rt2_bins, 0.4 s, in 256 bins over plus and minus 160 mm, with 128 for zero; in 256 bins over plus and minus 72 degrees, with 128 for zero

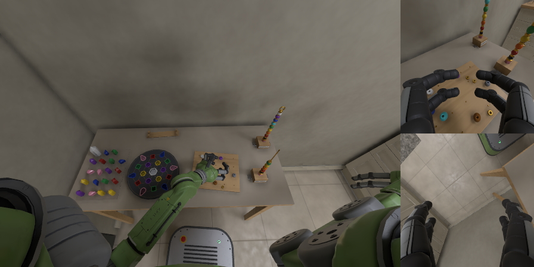R 300 -633 219, 0 0 -100, 51 86 0, 126, tips 18 -74 147, 18 74 147, -18 74 147, -18 -74 147. L 431 -68 128, 65 -55 -53, -64 -76 0, 27, tips 18 22 131, 18 -22 131, -18 -21 131, -18 22 131. Base. Camera 104 2 812, 58 4 -81, 6 -100 0

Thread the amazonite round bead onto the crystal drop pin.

0 128 128 128 128 128 128 0 128 128 128 128 128 128 128 128 128 128 128 128 136 176 97 129 129 135 200 128 128 128 128 128 128 128 128 128 128 128 128 128 128 128
